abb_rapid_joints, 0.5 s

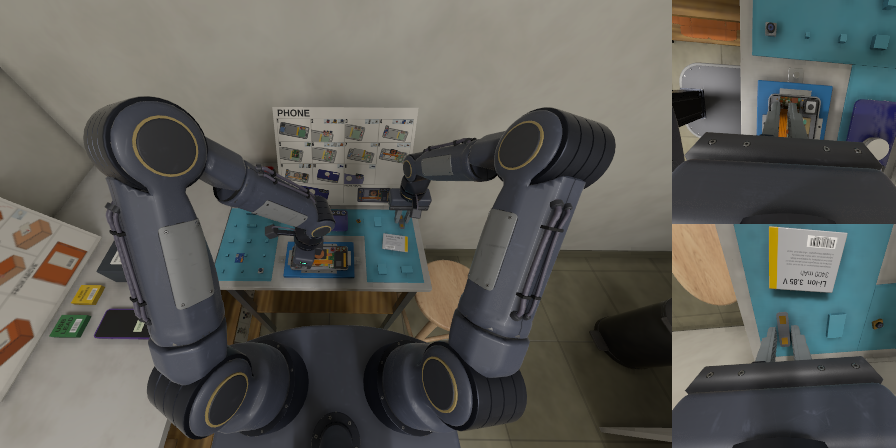R joints -4 44 -7 93 -22 45 16, 508 -210 783, 0 0 -100, 1 100 0, 20. L joints -23 42 6 118 -50 52 -21, 359 106 793, 1 29 -96, 100 -2 1, 11. Torso joints 442. Base. Head 0 56. Camera 44 -1 1443, 56 0 -83, 0 -100 0
T_ROB_R: MoveAbsJ [-4.4,44.0,-6.8,93.1,-22.0,45.2,16.1], vmax, fine, tool0;
T_ROB_R: g_MoveTo 20.5;
T_ROB_L: MoveAbsJ [-22.7,42.1,6.1,118.0,-49.5,51.5,-20.9], vmax, fine, tool0;
T_ROB_L: g_MoveTo 11.0;
Set_torso [441.8];
Set_base [0.0,0.0,0.0];
Set_head [0.0,56.0];

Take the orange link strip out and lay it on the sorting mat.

T_ROB_R: MoveAbsJ [-4.9,42.5,-6.5,93.2,-21.7,46.8,15.9], vmax, fine, tool0;
T_ROB_L: MoveAbsJ [-22.6,41.3,6.3,118.0,-49.1,52.1,-21.3], vmax, fine, tool0;
T_ROB_L: g_MoveTo 0.1;
Set_base [0.0,-0.1,0.0];
